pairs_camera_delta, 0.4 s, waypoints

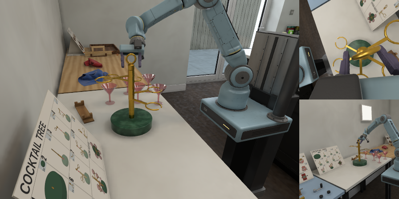R -48 -150 830, 5 95 -30, -100 3 -9, 60. Camera 524, 3 -90 -43

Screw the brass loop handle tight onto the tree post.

position x=-1 y=-10 z=-17 rotation rx=+28.0 ry=+19.6 rz=+6.6
